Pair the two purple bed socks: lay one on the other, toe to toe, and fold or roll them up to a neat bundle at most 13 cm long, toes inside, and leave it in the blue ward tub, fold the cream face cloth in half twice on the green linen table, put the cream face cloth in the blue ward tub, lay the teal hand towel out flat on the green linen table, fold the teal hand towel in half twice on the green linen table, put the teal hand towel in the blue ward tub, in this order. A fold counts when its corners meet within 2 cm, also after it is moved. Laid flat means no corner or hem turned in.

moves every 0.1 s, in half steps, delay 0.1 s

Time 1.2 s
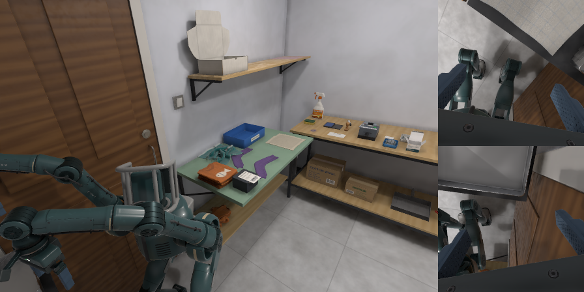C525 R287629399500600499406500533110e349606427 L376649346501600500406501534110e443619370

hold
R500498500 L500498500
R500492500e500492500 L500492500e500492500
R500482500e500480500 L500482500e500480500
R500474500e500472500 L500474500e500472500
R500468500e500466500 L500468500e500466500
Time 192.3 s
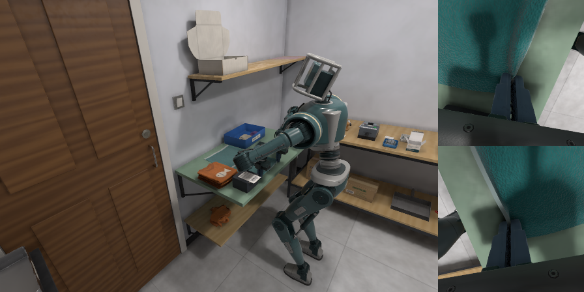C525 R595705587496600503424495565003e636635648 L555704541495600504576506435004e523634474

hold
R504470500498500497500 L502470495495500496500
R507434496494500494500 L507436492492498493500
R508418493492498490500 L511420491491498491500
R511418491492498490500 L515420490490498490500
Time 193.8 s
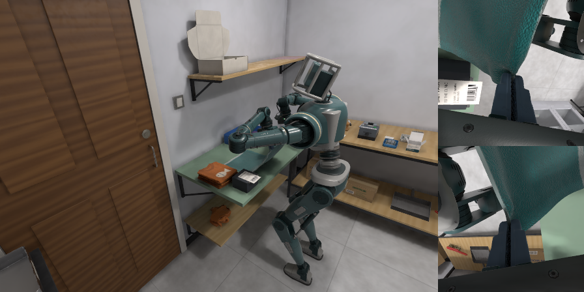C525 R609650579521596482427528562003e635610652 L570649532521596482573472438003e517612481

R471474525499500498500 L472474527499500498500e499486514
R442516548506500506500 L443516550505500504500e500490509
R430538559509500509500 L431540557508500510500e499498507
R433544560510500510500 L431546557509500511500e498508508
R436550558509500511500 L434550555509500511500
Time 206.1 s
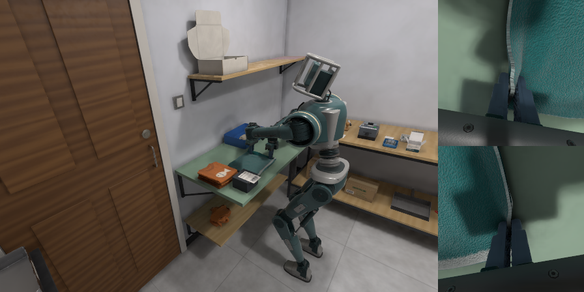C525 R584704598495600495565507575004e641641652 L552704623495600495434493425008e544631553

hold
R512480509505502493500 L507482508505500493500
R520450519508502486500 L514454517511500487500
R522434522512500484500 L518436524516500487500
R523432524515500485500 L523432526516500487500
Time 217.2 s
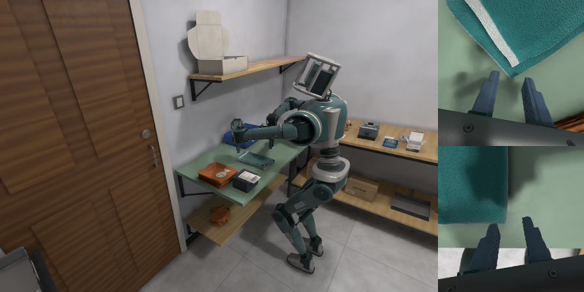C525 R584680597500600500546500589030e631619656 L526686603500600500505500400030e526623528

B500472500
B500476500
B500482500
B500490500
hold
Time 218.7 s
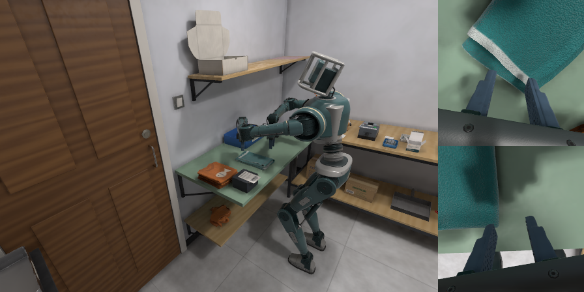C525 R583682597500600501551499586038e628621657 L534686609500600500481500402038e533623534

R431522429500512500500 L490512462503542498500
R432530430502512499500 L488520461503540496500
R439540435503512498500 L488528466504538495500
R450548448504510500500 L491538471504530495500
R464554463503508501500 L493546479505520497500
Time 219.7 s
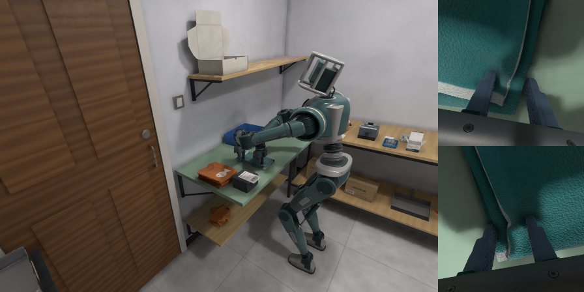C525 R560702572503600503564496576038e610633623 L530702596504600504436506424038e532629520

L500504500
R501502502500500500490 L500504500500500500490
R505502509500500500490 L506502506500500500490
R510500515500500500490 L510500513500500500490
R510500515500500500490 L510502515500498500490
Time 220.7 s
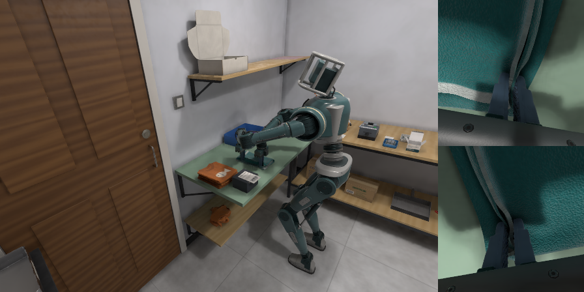C525 R563702575502600503564496577008e612633627 L533702599504600505436506424007e533630522

hold
R501504502
R502500503 L500500500
R506482506497500499500 L506482506498498501500
R508460510 L510460513
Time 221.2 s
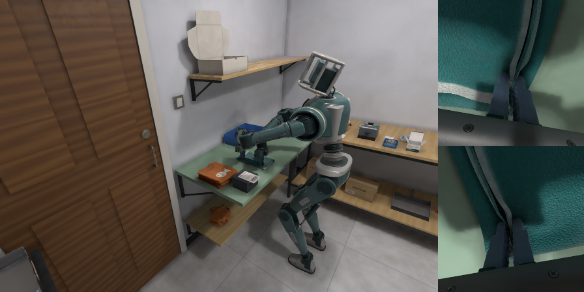C525 R563701575503600504564496577007e611632627 L533701599504600505436506424007e533630522

R512450514 L512450518497500502500
R515448519498500501500 L516448521497500502500
R520450523497500502500 L522450527497500502500
R524450528497500502500 L525450529497500502500
R528452530497500502500e519470547 L527452533497500502500
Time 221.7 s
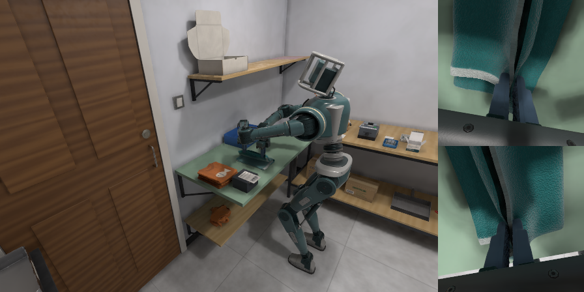C525 R567688580501600501564498577006e614627636 L538688604502600502436502423006e532625528

R526456531e523474545 L525456532497500504500
R516474521498500501500e515488526 L516474521
R506492506
hold
hold
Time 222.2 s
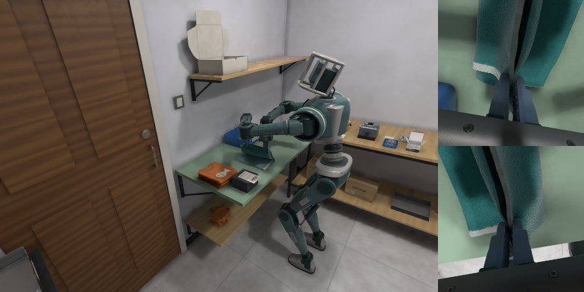C525 R572680586500600499564500577006e618623645 L542680610500600500436500423006e533621535

R500500500
L500500500
R500500500
R516492516498500501500 L514492517497500502500
R537480541495500503500 L538482543493500504500
R552480560494500506500 L553480562494500506500e529484578
R556490565494500506500 L556488567493500508500e539482586
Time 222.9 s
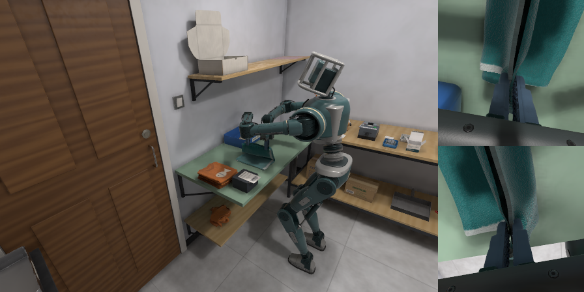C525 R575678590499600498564502577006e622622650 L546678614499600498436498423006e535620541

R555504561492500507500 L554504564493500508500
R555520561492500507500 L553518562492500507500
R550532557492500507500 L548534558492500507500
R547544552491498505500 L545544553493500508500
R541548546493498504500 L539546545495500507500
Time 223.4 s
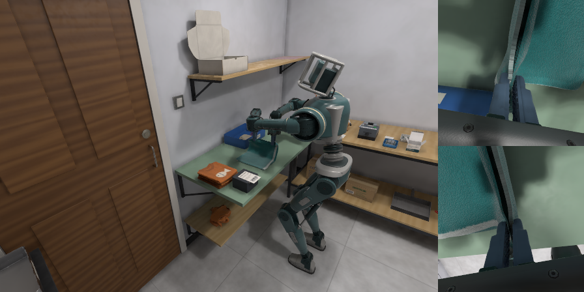C525 R590681607492599491564512576006e644625668 L561681632493599490436488424006e548620563

R536550540495500503500e567514522 L534550541494500506500
R530550534495500503500 L528548535
R526546531 L524546530499500503500
R519532522 L516534521
R508514507 L508514510
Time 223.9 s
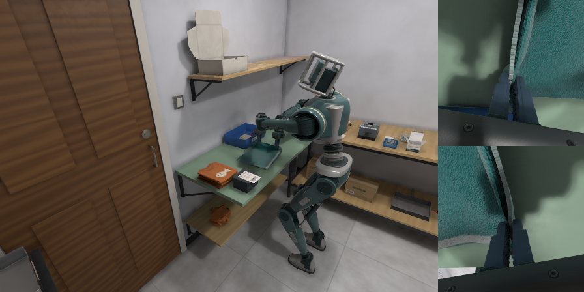C525 R599694618489599486563517576006e662630674 L570695642489598486437482424006e565627577

hold
hold
R500500500
R500500500500500500524 L498500501500500500524
hold
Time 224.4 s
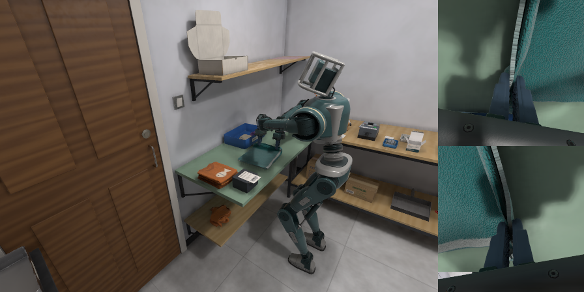C525 R600696619489599487563517576006e663630674 L571696644489598486437482424006e568628578

hold
hold
hold
hold
hold
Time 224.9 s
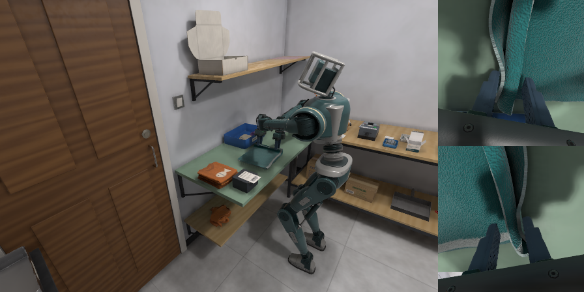C525 R600696619489599487563517576030e663630674 L571696644489598486437482424030e568628578

R510504515510500492500 L512504514510500492500
R527510533521502484500 L526508531521500484500
R535498538527502478500 L529498539527500478500
R537478534527500478500 L525480541528502476500
R528456514517500486500 L506458524521502484500
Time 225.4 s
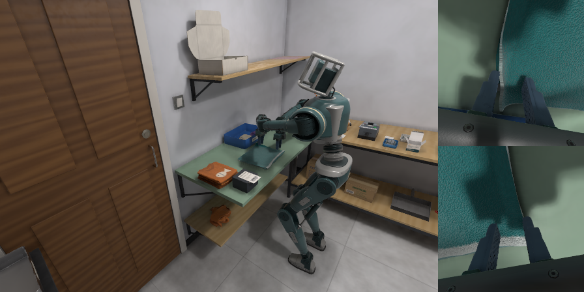C525 R605697625500600500565501576030e661629674 L575697649499600499436499423030e566629576

R515440490503500498500e494466506 L482438501507500496500e467468486
R507430476495500503500 L470426491498500501500e473454492
R506428474493500504500 L466428489495500503500
R504450482496500505500 L475452491
R502480492 L491480496
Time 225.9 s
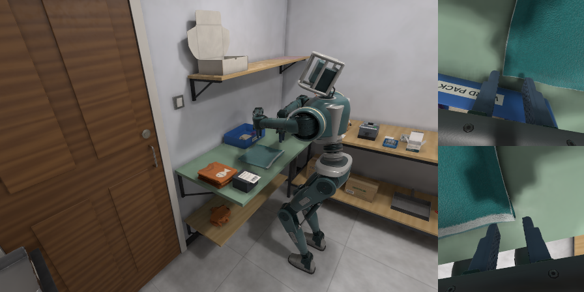C525 R609682624503600505564494576030e659620675 L572682651505600507436509424030e558621573

hold
hold
hold
hold
R486502512497476499505 L473500464497474502506
R473502526496450500500 L444500428492450502500
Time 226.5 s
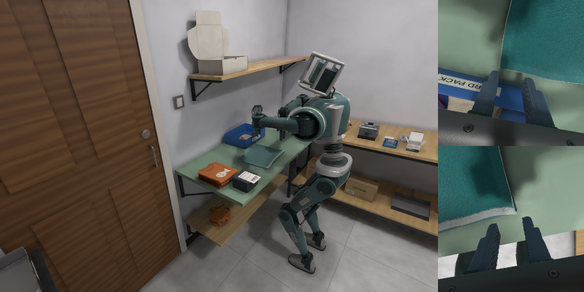C525 R610678622502600503564496576030e659619676 L570678650505600506436507424030e558620572

R468500529496442500500 L432502414492442502500
R469500531497442499500 L435502415495442503500e439500427
R465500536498442501500 L435500420495442503500e447496424
R458500539498440501500 L432500423495440503500e457498430
R447500548500438500500 L431504429497438502500e464504431
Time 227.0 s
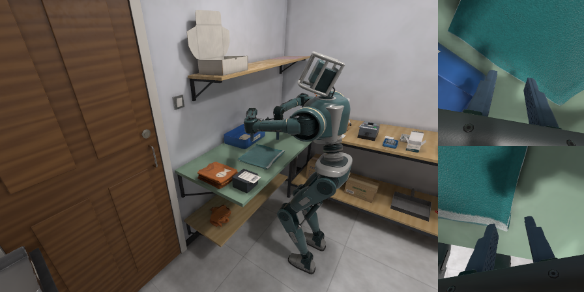C525 R601678630501600500518500598035e660618676 L553678629500600501482501402036e541621553

R437500556500438500500 L430506436498438501500e470504434
R433500560500438500500 L428506440500440500500e475502438
R432502558500438500500 L430508443500440500500e480502443
R431506561501438502500 L432510444500440500500
R432512558501440502500 L441516451500442500500
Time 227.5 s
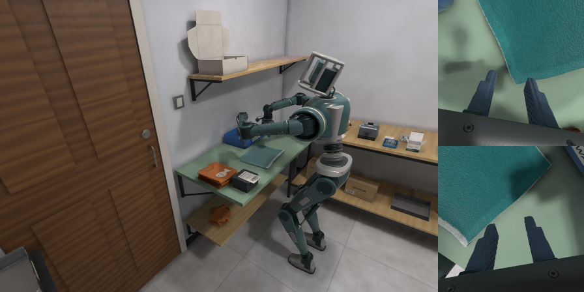C525 R584678645501600499460502592035e653616674 L533679611500600500540500408036e534621535

R435536556503442501500 L458530466498444501500
R444554547503450501500 L477540483498450501500
R468540529500470500500 L491528491500470500500
hold
R499500498501498502500
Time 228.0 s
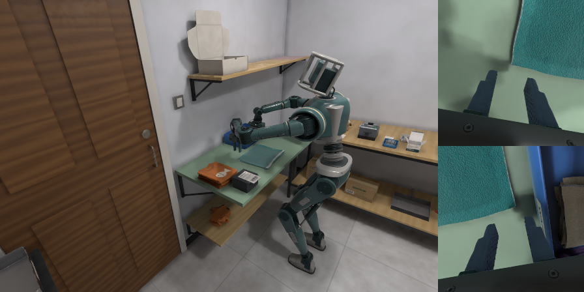C525 R568687658501600499424501565035e642620668 L523686603500600500577500436036e533625528

hold
R499506498502500499497 L502506503500500500496
R489530488 L512528509500502500500
R480552477 L521554513
R482558480e478522480 L517560511
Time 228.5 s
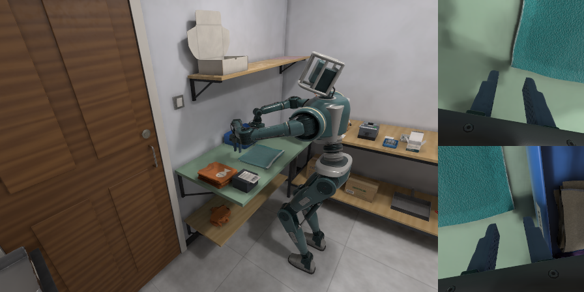C525 R567689657501600500423501564032e640622667 L525689603500600500577500436032e533627529

R490554490 L511554508
R495546496 L504546503
R499542498 L503538501e505510509
R500524500 L500522500
L500506500500500500500
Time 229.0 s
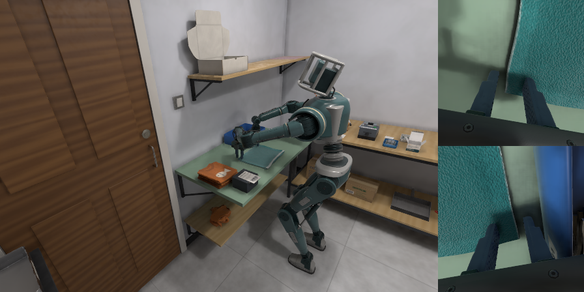C525 R565703654501600500423501564032e636628662 L527703605500600500577500436032e535633532

hold
hold
R502504499500500500467 L502504499500500500468
R507502496 L506502494
R511500491 L510502490
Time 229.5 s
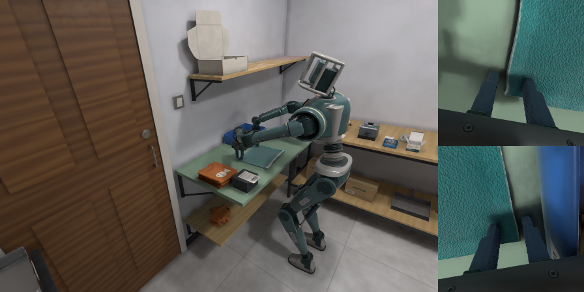C525 R565704653501600500423501564025e636628662 L528703605500600500576499436027e535632532

R511502491 L509502491
R510502492 L507502492
R507502496 L506502494
L503504496
hold
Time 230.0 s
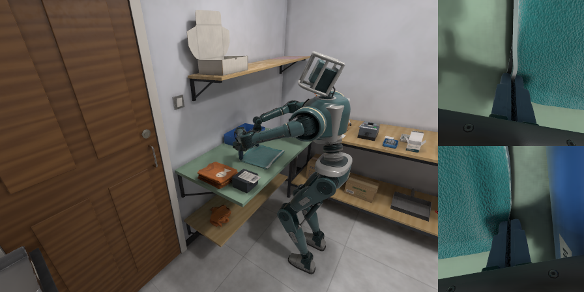C525 R567703651500600500423500564003e638628664 L530703603500600500576500436003e535632530

hold
R512478493 L506476494
R520450487 L510450490
R523434480 L514434488
R526430477 L517430486497500499500
R532428471498500497500 L526428477496500497500
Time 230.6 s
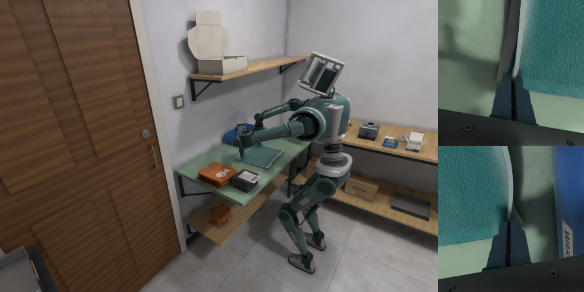C525 R570694649500600500423500564002e641624667 L532694602500600500576500436003e533629527

R539426467495500496500e521458518 L535426469497500495500
R543424462495500496500e523458517 L543424462496500493500
R546426459496500493500 L547424460494500494500
R550428454493502492500 L549428457494500494500
R554432454493502492500 L553434455493500492500e495470478
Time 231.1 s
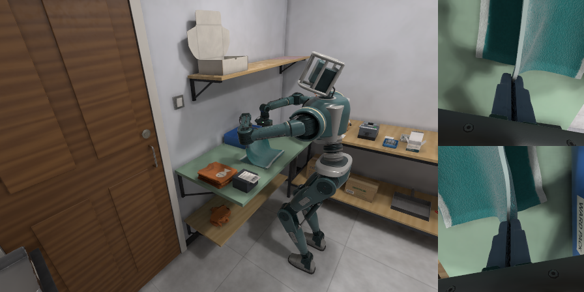C525 R581674639504600497423504564002e648614672 L542673593504600497576495436003e531621520

R557438450493500492500 L560438451492500490500e496470480
R561444445492500490500 L562442447491498491500
R563448444491500489500 L564446446491500491500
R563448444491500489500 L564446446491500489500e498466480
R563450444491500491500 L565448448491500489500
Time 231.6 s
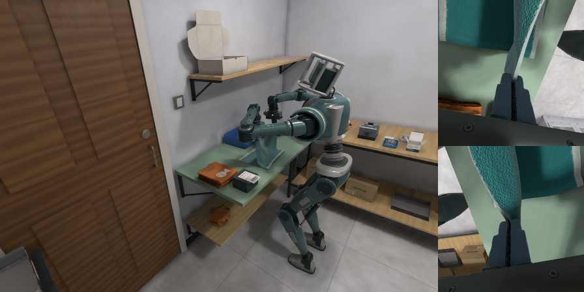C525 R598657625511599491424514564002e653607674 L558656579510599490576486436003e530614513

R563452444491500491500e508492502 L564452446491500489500e499466482
R563458444491500489500e504476500 L564456446491500489500
R562460443491500489500 L564458446491498489500
R562460443491500491500 L567460447492500490500
R563462444491500491500 L565462448492500490500
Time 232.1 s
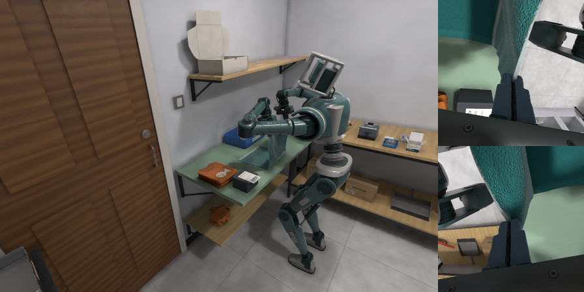C525 R615644611519597485426524562002e655601674 L576643564519597484574475438003e530606509

R560466448492500490500 L563464449492500490500
R548474455493500492500 L549472457492500490500
R503502489497500499500 L507500492499500498500
R457532530506500506500 L460532531506500506500
R436550549509500509500e503518505 L438550548508500510500e497522495
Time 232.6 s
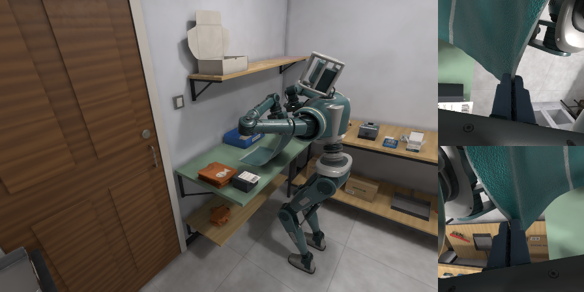C525 R628637600524595480427531561002e654598673 L588637553523595480573469439003e530602507

R434556550509500511500 L433558549510500510500
R438558548509500511500 L437560547510500510500
R436562549509500511500 L438564548508500510500
R438566548508500510500 L439566547507500508500
R440568545506500506500 L440568545507500508500
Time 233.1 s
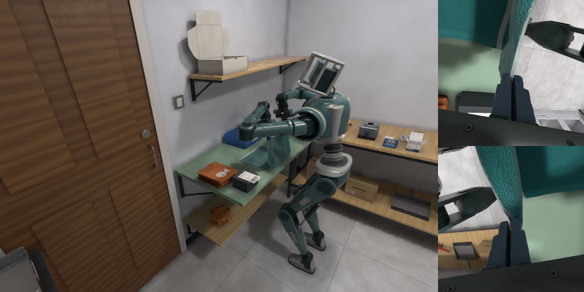C525 R610653613515598487425520563002e653605674 L571652566516598486575479437003e530610507

R442568544505500504500 L442570544506500506500
R449564540505500504500 L447566541505500504500
R468540525 L466542526
R489512509
hold
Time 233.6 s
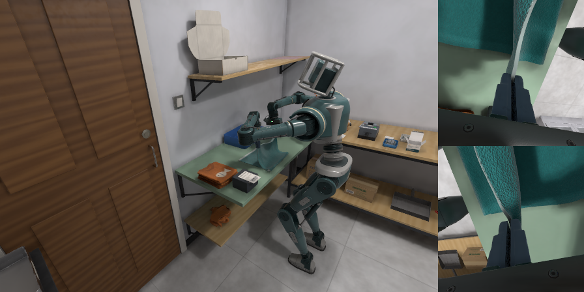C525 R596669623512599491424515564002e650613673 L557669576512599490576484437003e530618509

R502500499501500502500 L500498500501500502500
hold
L500500500
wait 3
R499498498
hold
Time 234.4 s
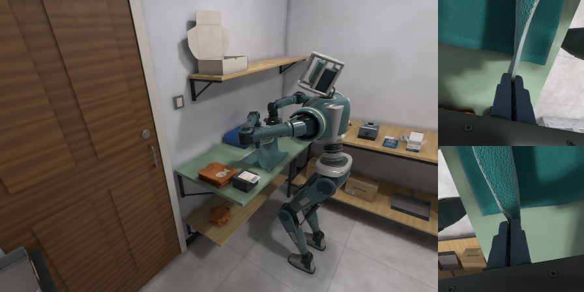C525 R596669623511599491424514564002e650613673 L557669577511599490576485437003e530618509

hold
hold
hold
R495504503 L497504504
R477520520 L477520520e500498516
R456536540499500498500 L457536538e500508525
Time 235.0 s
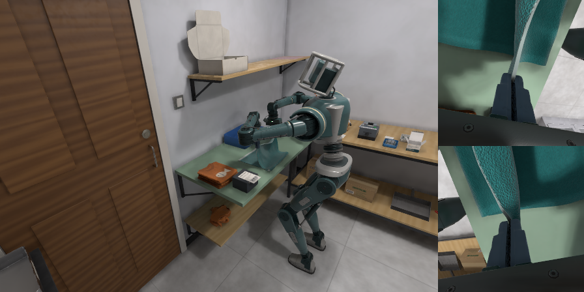C525 R595670624511599491424514564002e650613673 L556670577511599490576485436003e530618510

R447544548 L447544548499500498500e503516537
R447544548499500498500 L447546548
R450544546 L449544544500500500500
R451546543497500499500 L452546541500500500500
R455552539497500499500e468520479 L457550538499500498500
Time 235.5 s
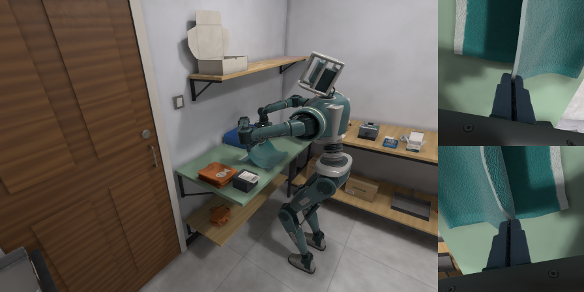C525 R581682636513599489425517563002e644619669 L542682590513599489576483437003e531621520

R463554532498500497500e470518478 L463554532498500497500
R469552526498500497500 L469552526498500497500
R473548522496500497500 L473548522497500495500
R477544520495500496500 L475544521495500496500
R478536519 L480538518496500497500
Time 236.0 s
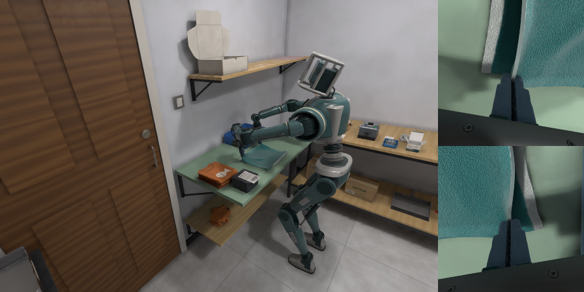C525 R571696644517597485425522563002e635625663 L532696598518597486575477437003e534628531

R488522511499500498500 L488522511
hold
hold
hold
hold
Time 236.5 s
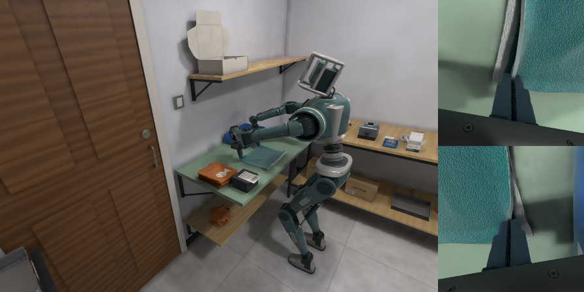C525 R569700646518597485426524563002e632628659 L530700600518597485575476438003e536630536

R500500500499500498522 L500500500499500498521
hold
hold
hold
hold
hold
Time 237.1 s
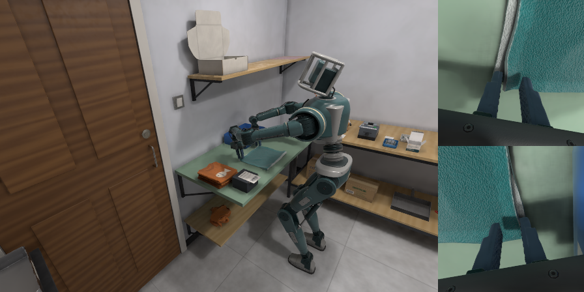C525 R569700646519597484426525562024e632628659 L530700600519597484574476438024e536630536

R498496501501500502500 L498496501501500502500
R488476511506500506500 L485476510506500506500
R481452527511500512500 L474454519511500512500
R498440542519500522500 L474442507519500522500e480462463
R522440547524498528500 L477442492523500529500
R521462530516498521500 L490462490515500519500
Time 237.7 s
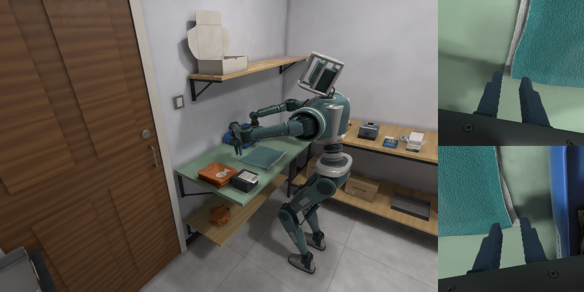C525 R567691651509599493424512564024e636623663 L526691602509599493576489436024e533625532

R508488510
hold
hold
R498526476499502498508 L516524500502500499508
R494552456e480522484 L529550502
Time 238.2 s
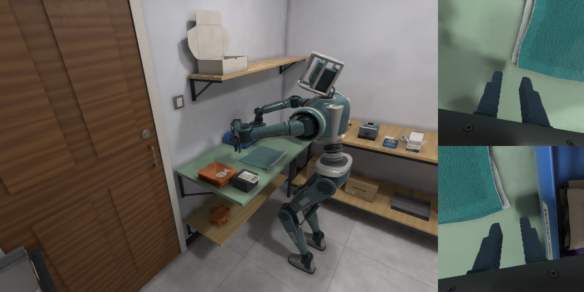C525 R570686655500600500423500564024e643619669 L524687601500600499577499436024e532623526

R493560458e480522484 L524560503
R497554474 L514554501
R500552488 L507548501
R501544497 L503540501
R499526498 L500524500
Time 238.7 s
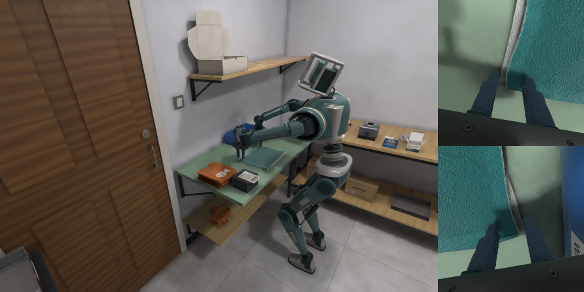C525 R569700647501600499424501565032e639626665 L529699601501600500577499436032e533630527

hold
R500502500500500500497 L500504500
hold
hold
hold
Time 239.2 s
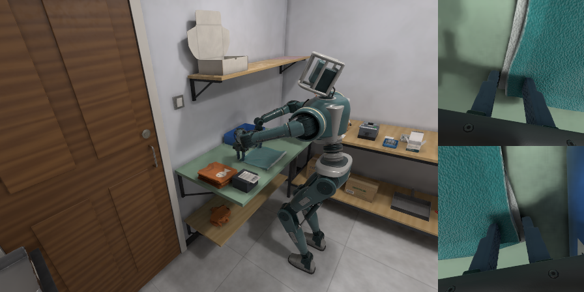C525 R569704647501600499424501564030e638628664 L530703601501600500577500436032e534631528

hold
R503502498500500500470 L503502496500500500468
R508500493 L509500491
R510500492 L510500490
R508502493 L509502491
R507502496 L508504493
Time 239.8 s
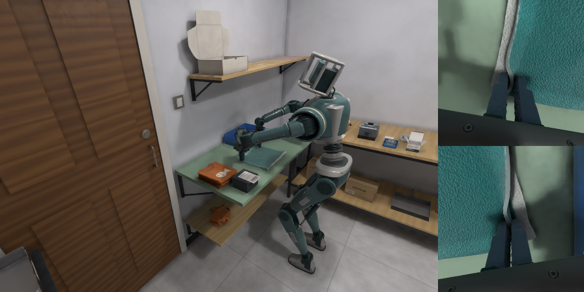C525 R570704645501600499424501564003e639628665 L531703600501600500577499436006e534631526

R505502497
hold
hold
R509476495499500498500 L508476493496500497500
R517448489498500497500 L516448487
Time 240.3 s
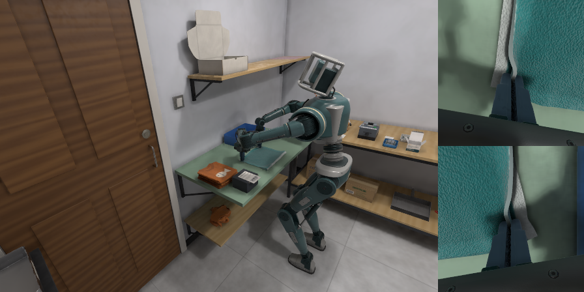C525 R571703645501600499424501564003e640628665 L532703599501600500577499436003e534631525

R521432484496500497500 L522432481496500497500
R524430477495500496500 L526430477494500494500
R532430471494500494500 L531430469493500492500
R540430462493500492500e514462513 L540430462493500492500
R545432454493500492500 L548432455493500492500
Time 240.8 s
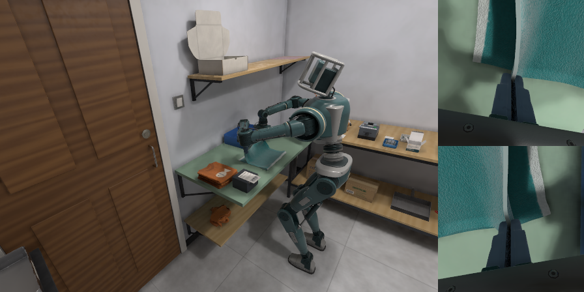C525 R579684639505600496424506564003e644620669 L539684592505600495576493436003e531624520

R551434451493500492500 L551434451493500492500
R554440449493500492500 L554438449493500492500e495472471
R553448452496500493500 L553446452494500494500e496474472
R534468470 L534468470
R510490490 L510490490
